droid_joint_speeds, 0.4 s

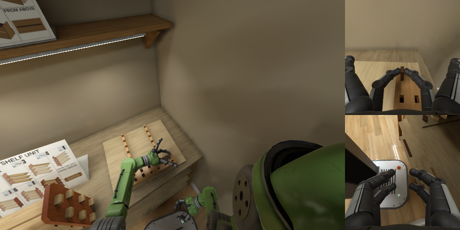R joints 36 -27 31 33 62 -85 -35, 183 -95 644, 0 71 -71, 100 0 0, 30, tips 18 -23 146, 18 23 146, -18 23 146, -18 -23 146. L joints -14 -3 23 51 100 -72 7, 476 -123 877, 18 -93 -31, -98 -19 0, 126, tips 18 102 130, 18 -101 130, -18 -10 146, -18 10 146. Torso joints 817. Base. Head -18 48. Camera 107 -25 1662, 64 -21 -74, -31 -95 0

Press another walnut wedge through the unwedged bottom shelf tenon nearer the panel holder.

[0.00, 0.00, 0.00, 0.00, 0.00, 0.00, 0.00, 0.77, 0.000, 0.000, 0.000, 0.000, 0.000, 0.000, 0.000, 0.000, 0.000, 0.000, 0.000, 0.000, 0.29, -0.53, 0.58, 0.61, 0.00, -0.68, 0.83, 0.00, 0.000, 0.000, 0.000, 0.000, 0.000, 0.000, 0.000, 0.000, 0.000, 0.000, 0.000, 0.000, 0.000, 0.000, 0.000, 0.000, 0.00, 0.00]
